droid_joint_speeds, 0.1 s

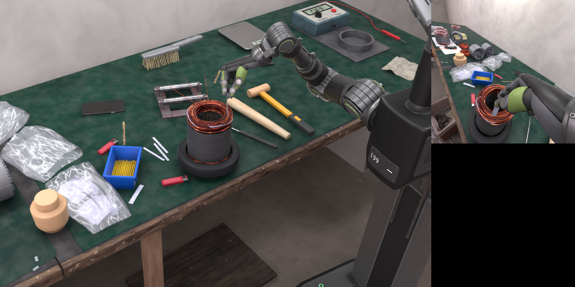R joints 145 123 78 130 -111 -95 63, 366 -395 1045, 36 28 -89, 61 -80 -1, 0, tips 21 43 113, 24 60 112, 6 54 111, -12 46 64, -26 44 58. Torso joints 712. Camera 1015 686 1877, -38 -68 -63, -88 47 3

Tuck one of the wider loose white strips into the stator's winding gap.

[0.01, 0.10, -0.05, -0.18, 0.27, 0.08, -0.39, 1.00, 0.000, 0.000, 0.000, 0.000, 0.000, 0.000, 0.000, 0.000, 0.000, 0.000, 0.000, 0.000, 0.000, 0.000, 0.000, 0.000]
